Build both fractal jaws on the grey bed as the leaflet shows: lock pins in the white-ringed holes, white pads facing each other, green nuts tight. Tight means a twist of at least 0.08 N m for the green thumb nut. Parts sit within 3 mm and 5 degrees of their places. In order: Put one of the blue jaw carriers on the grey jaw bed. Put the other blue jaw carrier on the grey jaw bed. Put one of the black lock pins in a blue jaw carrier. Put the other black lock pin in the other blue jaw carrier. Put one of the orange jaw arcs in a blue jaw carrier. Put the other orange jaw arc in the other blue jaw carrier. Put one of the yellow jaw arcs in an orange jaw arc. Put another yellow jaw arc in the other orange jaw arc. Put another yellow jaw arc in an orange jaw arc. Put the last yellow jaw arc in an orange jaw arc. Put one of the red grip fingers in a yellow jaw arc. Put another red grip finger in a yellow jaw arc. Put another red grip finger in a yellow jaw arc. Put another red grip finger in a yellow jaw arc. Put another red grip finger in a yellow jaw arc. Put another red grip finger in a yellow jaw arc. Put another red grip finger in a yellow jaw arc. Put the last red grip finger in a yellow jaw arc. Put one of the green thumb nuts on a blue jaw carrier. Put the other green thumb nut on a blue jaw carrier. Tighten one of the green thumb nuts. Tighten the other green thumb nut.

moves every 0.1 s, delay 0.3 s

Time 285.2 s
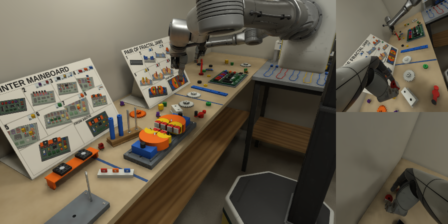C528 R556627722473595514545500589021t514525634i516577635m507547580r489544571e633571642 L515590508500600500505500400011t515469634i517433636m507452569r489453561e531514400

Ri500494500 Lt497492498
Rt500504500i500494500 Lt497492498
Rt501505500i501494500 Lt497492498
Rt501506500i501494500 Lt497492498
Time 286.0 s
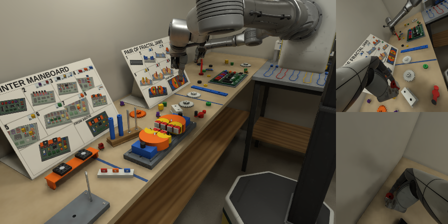C528 R556629722473595514545500589009t515532635i517566636m507547580r489544571e632572641 L515590508500600500505500400011t515469634i517433636m507452569r489453561e531514400

R501491499t501509498m500500497r500500497 Lt497492498
R502477500t501509498m500500497r500500497e504490506 Lt497492498
R502464499500499501500t500508498m500500497r500500497e508485511 Lt497492498
R503456495500496500500 Lt497492498
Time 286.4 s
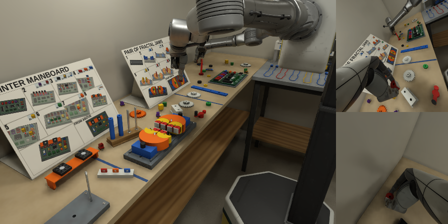C528 R556629721473595514545500589008t516532634i517565636m507547577r489544568e633572641 L515590508500600500505500400011t515469634i517433636m507452569r489453561e531514400

R505456490499492499500t501509498m500500497r500501497 Lt497492498
R509465478499482498500 Lt497492498
R513476466498473497500t501508498m500500497r500501498 Lt497492498
R517485458498467496500e556493513 Lt497492498
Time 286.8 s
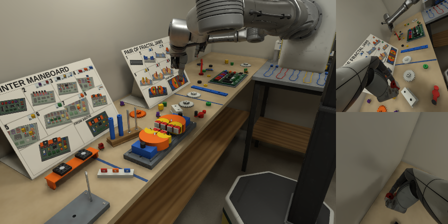C528 R556616721472595514543500590008t516532634i517565636m507547574r489544565e638567645 L515589508500600500505500400011t515469634i517433636m507452569r489453561e531514400

R517488456499465496500t501508498m500501497r500501498e553488511 Lt497492498
R516492456499465496500e547485508 Lt497492498
R515492456499466496500 Lt497492498
R515492456500465496500 Lt497492498
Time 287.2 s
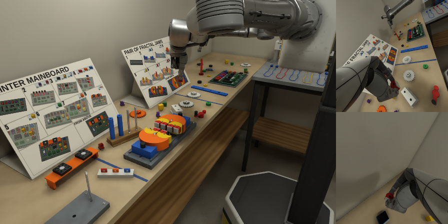C528 R561605708473596504510499599008t516532634i517565636m507548571r489545562e657564651 L515590508500600500505500400011t515469634i517433636m507452569r489453561e531514400

R515491456500465496500 Lt497492498
R516491455500465497500 Lt497492498
R516491455501466497500 Lt497492498
R515491455502466497500 Lt497492498
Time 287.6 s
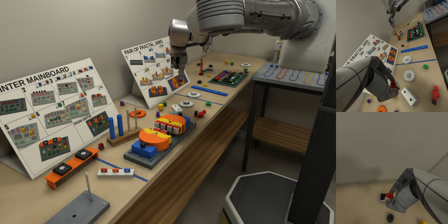C528 R567602690480598493462499593008t516532634i517565636m507549568r489546561e676558653 L515590508500600500505500400011t515469634i517433636m507452569r489453561e531514400

R515491455502465497500 Lt497492498
R515491455502465498500 Lt497492498
R515491455502465498500 Lt497492498
R515491454502466499500 Lt497492498
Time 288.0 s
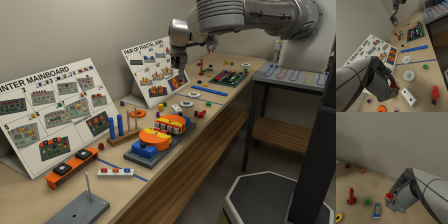C528 R574599671490599490423499564008t516532634i517565636m507549568r489546561e688548654 L515589508500600500505500400011t515469634i517433636m507452569r489453561e531514400

R516491454502466499500 Lt497492498
R516491454502466499500 Lt497492498
R516491454503465500500 Lt497492498
R516491454503465501500 Lt497492498
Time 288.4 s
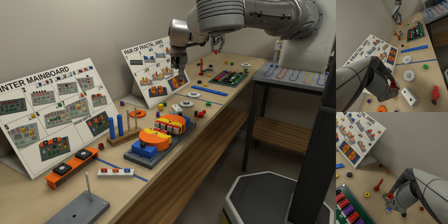C528 R580595653498600492402499520008t516532634i517565636m507549568r489546561e695537654 L515590508500600500505500400011t515469634i517433636m507452569r489453561e531514400

R515491455502466501500 Lt497492498
R514491460502470501500 Lt497492498
R512493467501475501500 Lt497492498
R507496481500485500500 Lt497492498
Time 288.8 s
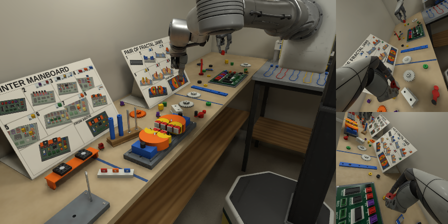C528 R587592634501600497404500471008t516532634i517565636m507549568r489546561e697529654 L515590508500600500505500400011t515469634i517433636m507452569r489453561e531515400

R503499492 Lt497492498
Lt497492498
Lt497492498
Lt497492498
